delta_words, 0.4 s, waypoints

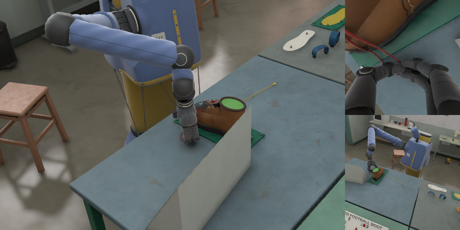R -36 1100 1354, 1 98 18, 21 17 -96, 0, tips 0 -7 158, 15 6 161, -15 4 160. Base. Camera 1911, -5 59 80, 100 9 0

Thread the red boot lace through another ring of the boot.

R right 2 away 2 tipaway 0t500502499i500496497m500497498 B500500500
